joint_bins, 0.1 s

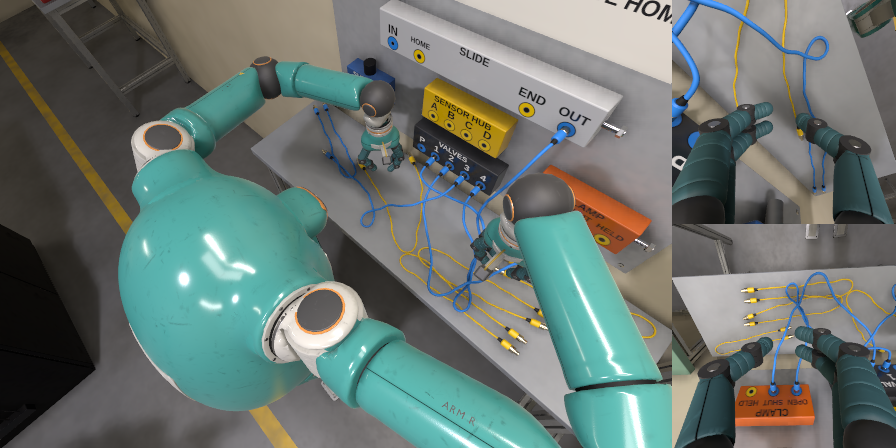R joints 95 105 -71 133 105 -84 -40, 338 -333 1053, 12 -1 -99, 0 100 -1, 24, tips 0 -21 145, 12 20 146, -12 20 146. L joints 81 37 -62 102 76 -98 40, 440 53 918, 6 3 -100, -79 62 -3, 25, tips 0 22 145, 12 -20 147, -12 -20 146. Torso joints 474. Base. Camera 11 -368 1675, 26 44 -86, 72 -68 -13

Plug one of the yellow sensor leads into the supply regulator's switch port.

128 128 128 128 128 128 128 49 128 128 128 128 128 128 128 128 128 121 134 129 133 125 130 139 50 128 128 128 128 128 128 128 128 128 128 128 128 128
